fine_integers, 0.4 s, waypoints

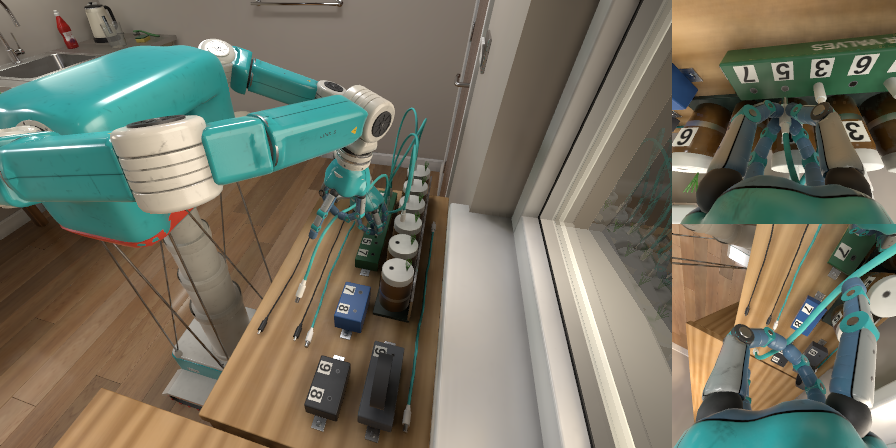R 471 -57 252, -23 -4 -97, 92 -35 -20, 0, tips 0 -6 112, 77 0 122, 0 8 111, -75 0 122. L 522 107 85, 33 -4 -94, -59 77 -24, 8, tips 0 12 122, 10 0 123, 0 -10 122, -11 0 122. Base. Camera 628 -539 672, -24 72 -66, 96 29 -4
47136,-5669,25190,-24798,-17336,3242,30,0,-606,11182,7704,0,12153,0,764,11139,-7520,0,12178,52213,10736,8513,-9528,26712,-2189,763,0,1153,12248,978,0,12271,0,-950,12244,-1132,0,12238,0,0,0

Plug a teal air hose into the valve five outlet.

47111,-5645,25228,-24813,-17345,3242,0,0,175,10548,7644,0,12183,0,-302,10336,-7562,0,12204,52425,10726,7789,-9519,26695,-2203,0,0,-340,11364,-1185,0,10811,0,1116,10883,956,0,10952,16,2,0
